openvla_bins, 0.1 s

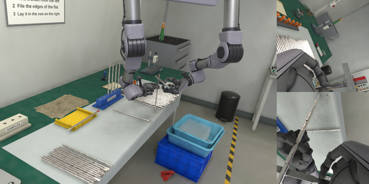R 137 -46 1274, -89 -25 -39, -32 94 12, 0, tips 15 34 109, 21 52 110, 5 45 62, -12 43 55, -28 40 51. L 123 -36 1363, 96 -6 27, 28 13 -95, 0, tips 15 -36 108, 21 -52 109, 5 -45 63, -12 -43 56, -28 -41 51. Base. Camera 646, 11 -92 -38

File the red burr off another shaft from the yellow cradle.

131 131 122 128 130 127 0 128 128 128 128 128 128 128 128 128 128 128 128 128 128 128 128 128 128 128 128 128 0 128 128 128 128 128 128 128 128 128 128 128 128 128 128 128 128 128 128
